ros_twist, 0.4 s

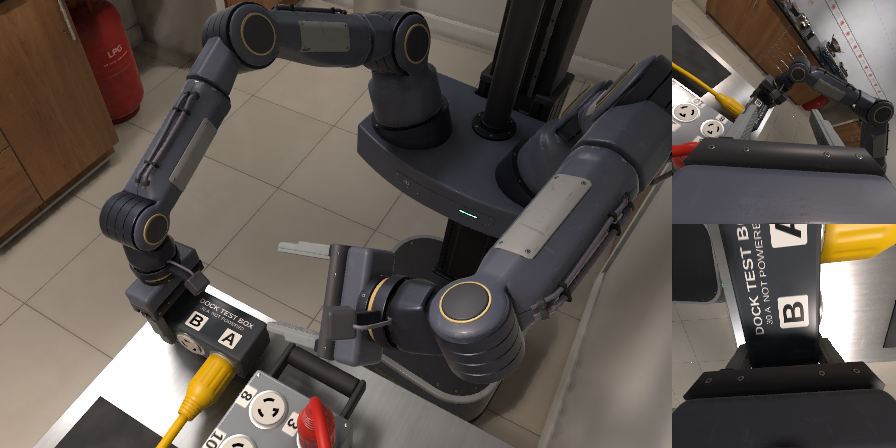R 651 -205 30, -1 11 -99, 99 13 0, 75. L 643 28 309, 8 -90 -43, -71 -35 61, 76. Camera 883 276 821, -52 -39 -76, -60 80 0

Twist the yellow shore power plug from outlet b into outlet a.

right_twist: {linear: {x: 0.001, y: 0.001, z: -0.025}, angular: {x: 0.00, y: 0.00, z: 0.00}}
right_gripper: {position: 0.065}
left_twist: {linear: {x: 0.000, y: 0.000, z: 0.000}, angular: {x: 0.00, y: 0.00, z: 0.00}}
left_gripper: {position: 0.076}
